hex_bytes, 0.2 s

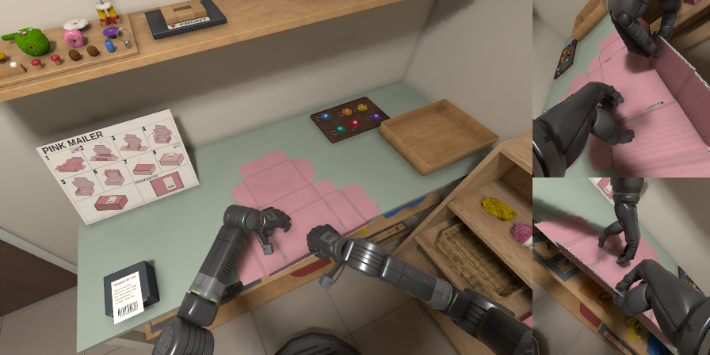R 114 769 289, -6 100 8, -61 -10 79, 0, tips 17 35 123, 22 48 125, 8 48 124, -12 47 122, -27 49 109. L -4 802 358, -3 100 -1, -83 -3 -56, 60, tips 15 -9 124, 21 -84 125, 4 -84 125, -12 -85 122, -27 -84 111. Base. Camera 1640, -4 80 60, 100 4 0

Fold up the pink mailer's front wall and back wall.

800800800800800800FFF8008008008008008008067EF7EF8008008008008008007FF8047F78008008005CB8008008007F1807803800800800800800800800800800800800800
